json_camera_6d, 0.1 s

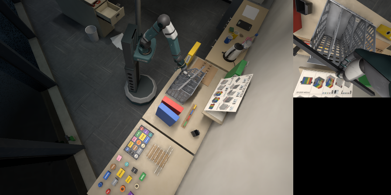R 436 -193 1329, 64 75 -18, 23 4 97, 6, tips 15 36 124, 21 56 125, 5 58 125. Base. Camera 2286, 3 -36 -93
{"arm": {"position": [0.436, -0.193, 1.329], "rotation": [-0.733, 0.665, 0.144, 0.229, 0.042, 0.972], "gripper": 0.006, "thumb": [0.015, 0.036, 0.124], "index": [0.021, 0.056, 0.125], "middle": [0.005, 0.058, 0.125]}, "base": [0.000, 0.000, 0.000]}

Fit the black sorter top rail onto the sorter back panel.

{"arm": {"position": [0.433, -0.199, 1.321], "rotation": [-0.764, 0.548, 0.342, 0.357, -0.082, 0.930], "gripper": 0.000, "thumb": [0.017, 0.053, 0.118], "index": [0.020, 0.045, 0.120], "middle": [0.005, 0.052, 0.122]}, "base": [0.000, 0.000, 0.000]}
